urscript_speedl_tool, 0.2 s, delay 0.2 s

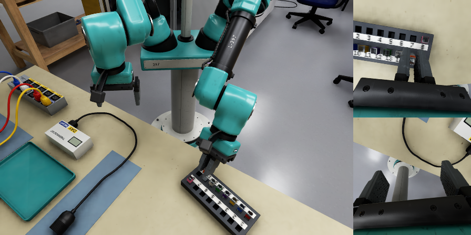R -159 419 466, 0 100 0, -100 0 -7, 94. L 85 529 312, -34 83 -44, -69 10 72, 12. Camera 1412, 1 73 69, 100 -1 0

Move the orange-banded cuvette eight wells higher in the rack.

speedl(in_tool([0.000, 0.001, 0.000, 0.00, 0.00, 0.00]), a=5) # right
rq_move(0) # right
speedl(in_tool([-0.009, 0.005, 0.009, 0.05, -0.04, -0.02]), a=5) # left
rq_move(255) # left
